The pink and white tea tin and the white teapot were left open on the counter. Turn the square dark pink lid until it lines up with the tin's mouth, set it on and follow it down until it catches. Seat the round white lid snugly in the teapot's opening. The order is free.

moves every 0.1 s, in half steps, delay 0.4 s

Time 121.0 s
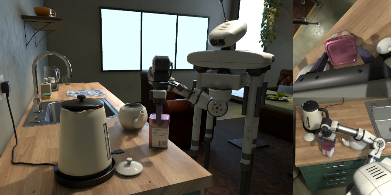C512 R515571469500600500487500401089e515538556

hold
R500530500
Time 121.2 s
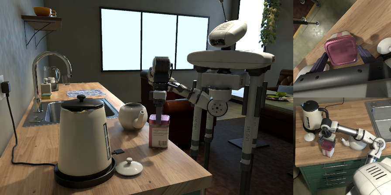C512 R515571469499600500487500401089e515538556

hold
hold
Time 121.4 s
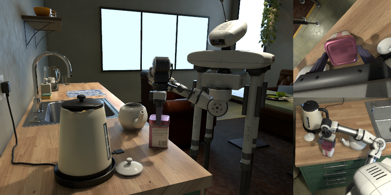C512 R515572469499600500487500401089e515538556

R500518500
R500508500
R500500500
R500494500
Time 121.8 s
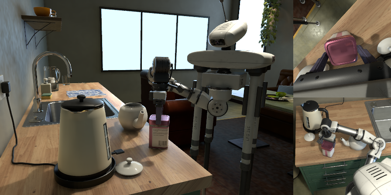C512 R515572469500600500487500401089e515538556

R500492500
hold
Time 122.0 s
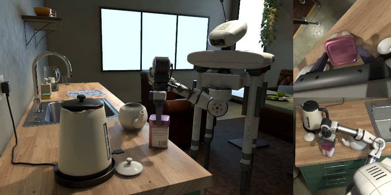C512 R515572469500600500487500401089e515538556

hold
hold
